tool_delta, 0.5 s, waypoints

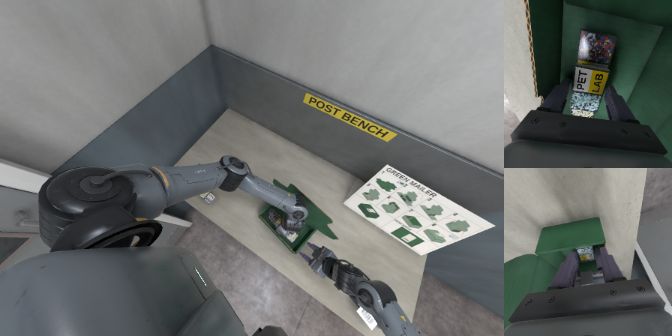R 238 815 -36, -35 87 36, -72 0 -69, 44. L 161 907 73, 0 100 0, 73 0 69, 66. Base. Camera 942, 0 92 40, 100 0 0

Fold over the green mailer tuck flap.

R500500500 L501500447500488500500 B500500500
